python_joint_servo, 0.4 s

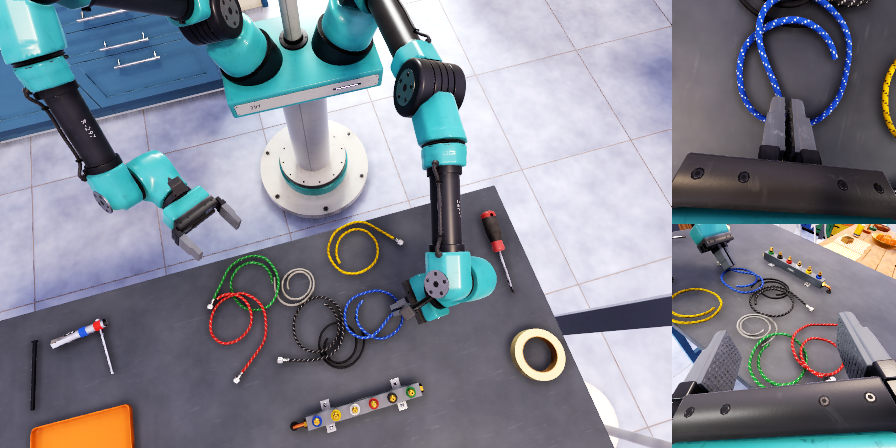R joints 21 27 112 107 47 3, 620 -278 1018, 82 54 -19, 58 -74 35, 94. L joints -6 71 39 21 66 94, 842 67 878, 6 -64 -77, -100 -10 1, 4. Camera 906 -84 1769, -32 6 -95, 25 97 -2
right.servo_j([0.359, 0.466, 1.963, 1.872, 0.828, 0.056])
right.gripper.move(0.094)
left.servo_j([-0.113, 1.235, 0.682, 0.370, 1.151, 1.633])
left.gripper.move(0.004)

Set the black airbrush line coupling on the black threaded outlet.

left.servo_j([-0.113, 1.235, 0.690, 0.370, 1.181, 1.586])
left.gripper.move(0.000)
